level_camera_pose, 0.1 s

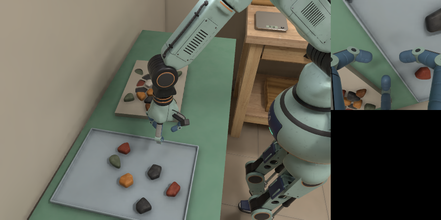R -16 694 618, -1 100 1, -96 0 -27, 49, tips 0 -33 134, 29 16 133, -28 16 133. Base. Camera 765, -1 69 72, 100 1 0
R496673404499600501404500473049t500500500i500500500m500500500 B500500500

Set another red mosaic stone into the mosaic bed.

R500674387499600500405499467049t500501500
